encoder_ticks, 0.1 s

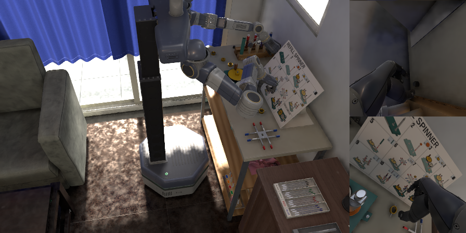R joints 46 78 -99 110 38 -76 69, 496 -164 927, 1 -11 -99, 100 0 1, 40, tips 15 9 124, 15 84 126, 7 44 74, -10 41 66, -22 39 59. L joints 32 62 -72 44 78 -39 -70, 715 240 838, 41 23 -88, -50 87 0, 20, tips 15 -23 124, 15 -72 125, 6 -44 74, -10 -40 66, -21 -39 60. Torso joints 591. Base. Camera -152 -1248 2069, 9 65 -75, 99 -15 -2
2575,2940,916,3300,2483,1184,2837,40,15,9,124,15,84,126,7,44,74,-10,41,66,-22,39,59,2413,2749,1230,2552,2935,1601,1249,20,15,-23,124,15,-72,125,6,-44,74,-10,-40,66,-21,-39,60,591,0,0,2048

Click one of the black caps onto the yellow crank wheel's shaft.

2718,2943,894,3348,2492,1259,2775,40,15,10,124,15,84,126,7,44,74,-10,40,65,-21,39,59,2413,2749,1230,2551,2936,1601,1249,20,15,-23,124,15,-71,125,6,-43,73,-10,-40,66,-21,-39,60,591,0,0,2048
